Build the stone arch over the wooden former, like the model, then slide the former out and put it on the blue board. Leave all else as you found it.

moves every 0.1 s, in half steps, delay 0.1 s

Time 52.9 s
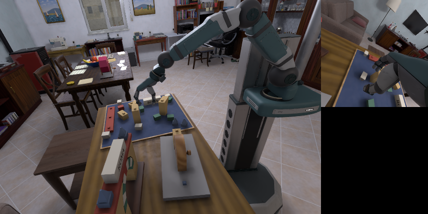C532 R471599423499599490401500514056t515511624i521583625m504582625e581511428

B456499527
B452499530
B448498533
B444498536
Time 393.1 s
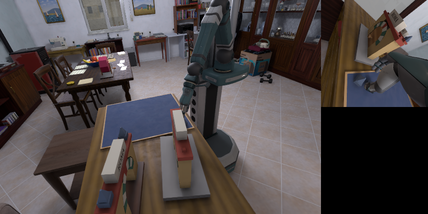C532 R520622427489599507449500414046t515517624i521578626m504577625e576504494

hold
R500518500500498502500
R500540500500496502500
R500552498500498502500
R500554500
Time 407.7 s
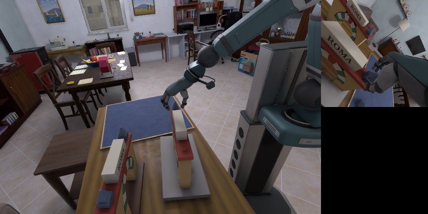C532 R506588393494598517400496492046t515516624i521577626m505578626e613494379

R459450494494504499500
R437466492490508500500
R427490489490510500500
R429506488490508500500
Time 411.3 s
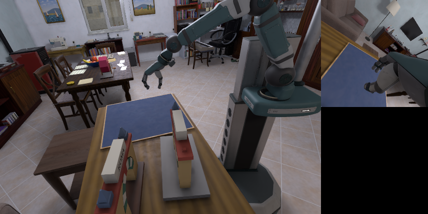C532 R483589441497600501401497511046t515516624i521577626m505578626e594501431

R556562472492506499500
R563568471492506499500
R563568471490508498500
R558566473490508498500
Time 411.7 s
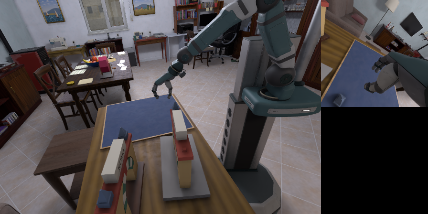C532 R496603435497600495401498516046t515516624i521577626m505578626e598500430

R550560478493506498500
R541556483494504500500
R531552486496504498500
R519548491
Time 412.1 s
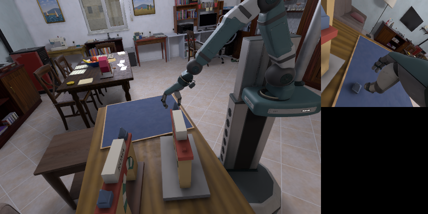C532 R505615431498600490402500520046t515516624i521577626m505578626e597500429

R509540495
R505532496500500500500
R502518499
hold
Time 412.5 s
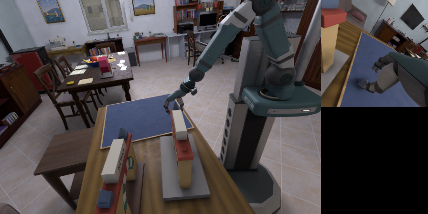C532 R507622430498599490402500520046t515516624i521577626m505578626e592502429

hold
hold
R500518500502498499500
R500538500503496500500
R500550500503496500500
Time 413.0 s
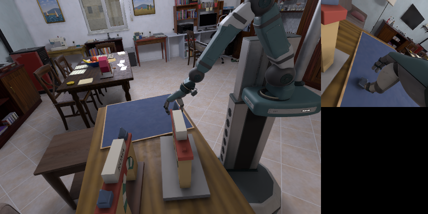C532 R507625430498600491402500519046t515516624i521577626m505578626e589504429

R500552500
R500548500
R500542500
R500534500
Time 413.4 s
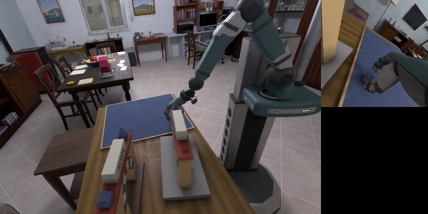C532 R507635430499600492402500518046t515516624i521577626m505578626e583508430

R500526500
R500516500
hold
hold
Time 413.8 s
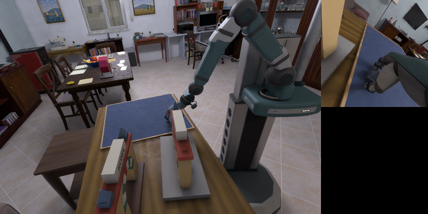C532 R506641430498600492402500518046t515516624i521577626m505578625e579511430

Rm499500500
Rt500506500i500495500m499495500
hold
Ri500494500m500495500
Rt500504500i500494500m500495500
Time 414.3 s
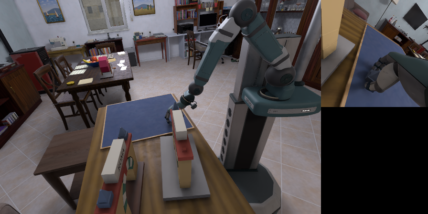C532 R506641430498600492402500518037t516521624i521573626m504573625e579511430

Rt500504500i500494500m500495500
Ri500494500m500495500
Rt499504500i500494500m500494500
Rt499499500i500499500m500495500
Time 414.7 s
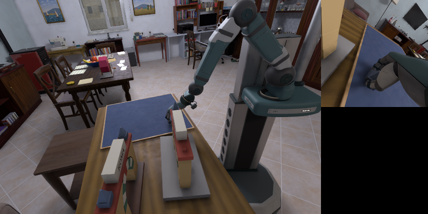C532 R506641430498600492402500518028t516524624i521567626m504568626e579511430

Rm500497500
Rt501506499i500496499m500499499
Rt501512498i500493498m500499499
Rt501515497i500491498m500498499
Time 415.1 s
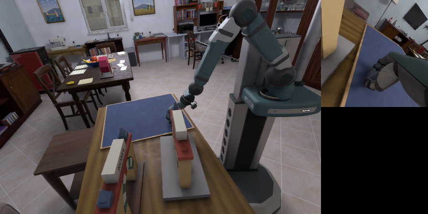C532 R507640430498600492402500518027t515523625i521565626m504566626e579511430

R500496500t501513497m501496499
R500484500t501513497i500491497m501495498
R503470500
R506452500m500495498
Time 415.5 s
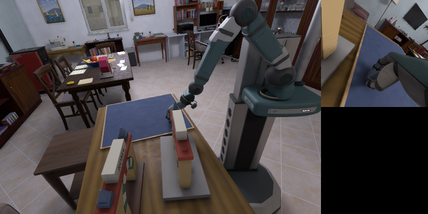C532 R506638430498600492402500518025t515525624i521565625m504566625e581509430

R508436501
R516420500
R524410500
R530402500
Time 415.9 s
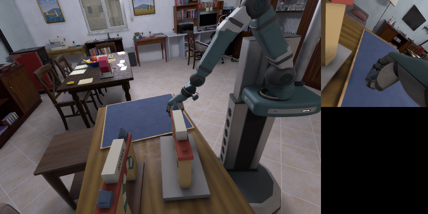C532 R509623430498600492402500518025t515525624i522565625m504566625e596501429

R531400499
R531400499
R531400499
R531404499
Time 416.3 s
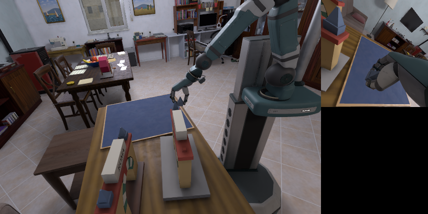C532 R515604430498600492402499518025t515525624i522565625m504566625e612495428

R528412499
R524422500499502498500
R521428500
R518438500t502513497i499491498
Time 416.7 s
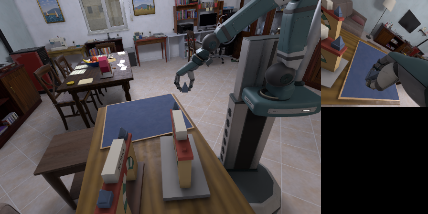C532 R522585430498600492402500519025t515525624i522565625m504566625e630492426

R516448500
R511460501
R508470501
R506482500
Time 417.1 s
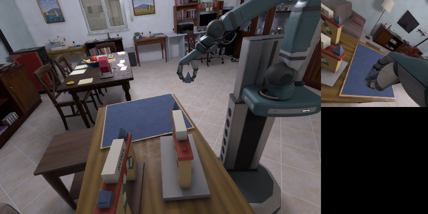C532 R525574430498600492402500519025t516525625i521565626m504566625e638493426

hold
hold
hold
B503500501
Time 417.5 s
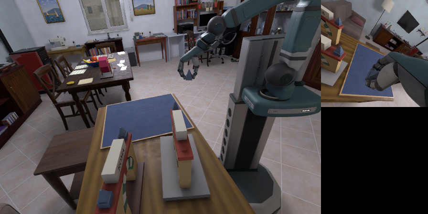C532 R526571430499600492402500519025t516525625i521565626m504566625e640493426

B512500506
B525500513
B537501521
R500500494 B547501527
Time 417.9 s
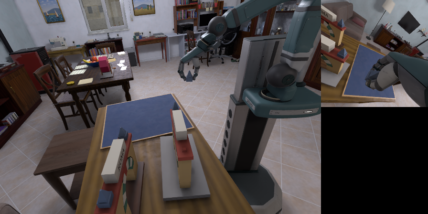C532 R526571424499600491402500518025t516525625i521565626m504566625e640493421

B555502529
B561502532
B563502533
B563502532
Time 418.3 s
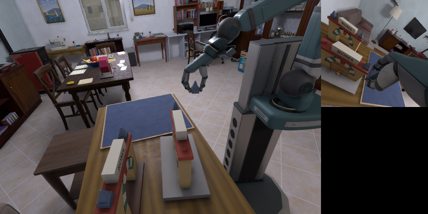C532 R527571390500600491400500509025t516525625i521565626m504566625e641493398

B560502531
B554501528
B545501523
B535501519
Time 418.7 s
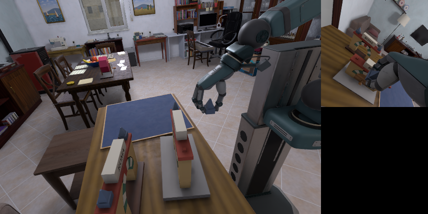C532 R532571354500600492400500500025t516525625i521565626m504565625e644493373

B522501512
B510500504
hold
hold
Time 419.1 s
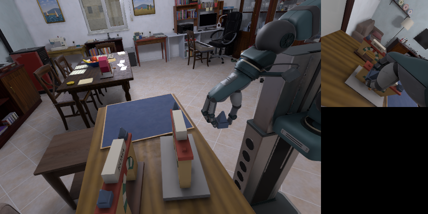C532 R535571340501600492400500496025t516525625i521565626m504565625e647493363

R500500500
hold
hold
hold
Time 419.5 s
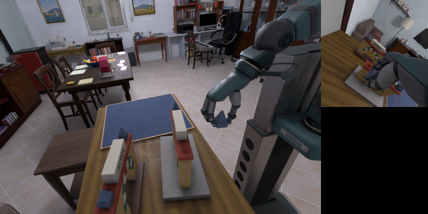C532 R535571340501600492400500496025t516525625i521565626m504565625e647493363

R480502497
R459506495
R440510493
R430512492500502500500
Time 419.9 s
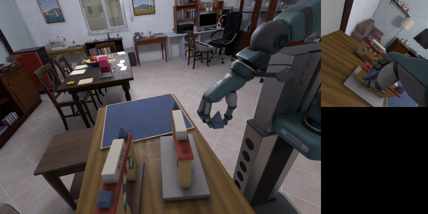C532 R529572340501600492400500496025t516525625i521565626m504565625e638492362

R423514491498502501500
R421516492
R433526492
R452538494
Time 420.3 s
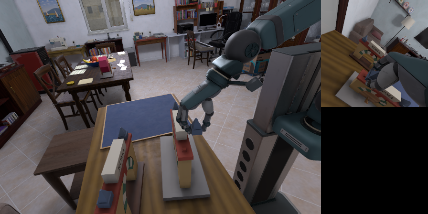C532 R515575338501600491400501497025t516525625i521565626m504565625e625493360

R474544498
R491546500
R500540500
R503532501
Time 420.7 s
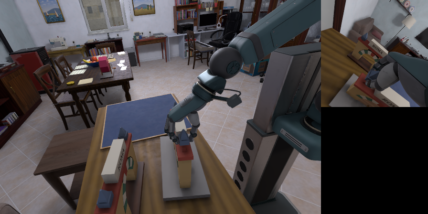C532 R507584337501600491400500497025t516525625i521565626m504565625e616496358

R501516502
Rt502513497m500497499
R500500500
hold
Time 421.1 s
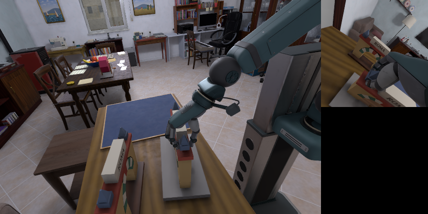C532 R508588337500600491400500497025t516525625i521565626m504566625e614496358

hold
R502506499500502500500
R502512499
R500516500
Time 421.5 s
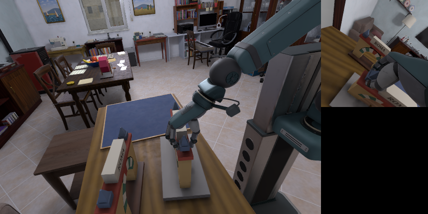C532 R508590337500600491400500497025t516525625i521565626m504566625e613496358

R500514500500500500500
R500512500
R500510500
hold
